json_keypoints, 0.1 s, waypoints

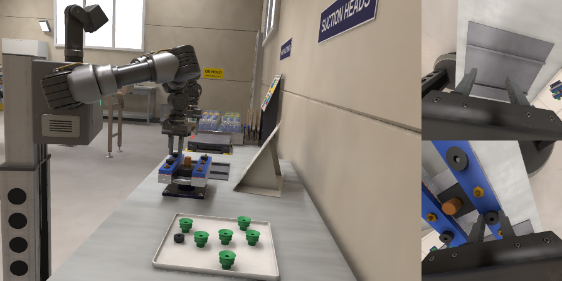R 436 38 135, 0 0 -100, -88 48 0, 29. L 528 391 166, 0 0 -100, 97 -25 0, 61. Base. Camera 328 -1397 450, 17 97 -18, 98 -16 7
{"right": {"points": [435.5, 37.6, 255.0, 456.9, 26.0, 135.0, 414.1, 49.2, 135.0]}, "left": {"points": [528.2, 390.7, 286.5, 567.0, 380.7, 166.3, 488.5, 400.6, 166.6]}, "base": [0.0, 0.0, 0.000]}

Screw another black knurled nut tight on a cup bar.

{"right": {"points": [435.4, 36.9, 253.3, 442.8, 30.2, 133.3, 429.3, 45.1, 133.3]}, "left": {"points": [529.3, 389.7, 285.8, 568.1, 380.0, 165.7, 489.7, 399.8, 166.0]}, "base": [0.1, 0.0, 0.000]}
